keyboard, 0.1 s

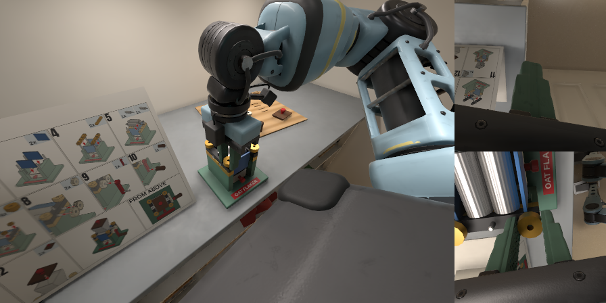R 3 257 237, 0 100 0, 68 0 -74, 24. L -433 139 -141, 0 100 0, -89 0 -45, 0. Base. Head -42 44. Camera 386, 0 69 72, 100 0 0

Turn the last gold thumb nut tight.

R> z15
